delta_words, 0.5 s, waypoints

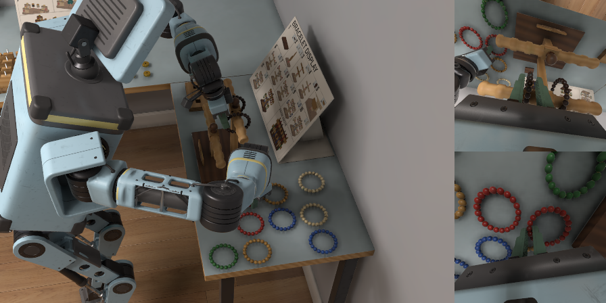R 93 1461 1128, 1 100 0, -64 0 76, 11. L 8 1275 1288, 26 97 4, -18 1 98, 22. Base. Camera 1481, 1 74 67, 100 -1 0

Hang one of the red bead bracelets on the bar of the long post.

R left 49 up 142 near 17 tipaway 31 cw 13 tipleft 7 close 5 L left 67 up 80 near 72 tipnear 27 cw 7 tipright 2 open 3 B500500500
